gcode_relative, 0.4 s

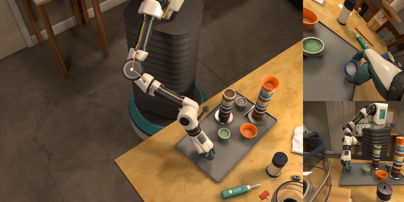R 403 -582 790, 0 0 -100, 91 -41 0, 50, tips 15 14 124, 24 79 125, 6 79 125, -10 40 60, -21 39 54. Base. Camera 524 -1347 2257, -25 52 -82, 92 39 -3

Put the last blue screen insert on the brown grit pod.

G91 G1 X11.8 Y43.3 Z63.5 A0.3 B0.3 C-0.5 S34.7
M100 (ring) 0.1 0.1 -1.7
M100 (little) -0.4 0.8 -1.2
